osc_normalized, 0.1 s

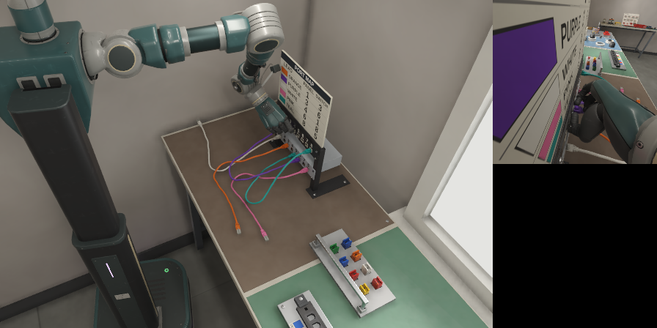R 164 -632 978, 4 -54 -84, -98 -17 6, 7, tips 16 32 105, 19 62 108, 6 45 63, -10 44 56, -22 42 51. Base. Camera -835 -305 1908, 67 -12 -73, -18 -98 0

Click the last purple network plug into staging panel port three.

[-0.006, 0.013, 0.002, 0.005, -0.007, 0.000, 0.81, 0.004, -0.007, 0.005, 0.000, 0.000, 0.000, 0.000, 0.000, 0.000, 0.000, 0.000, 0.000, 0.000, 0.000, 0.000, 0.000, 0.000, 0.000]
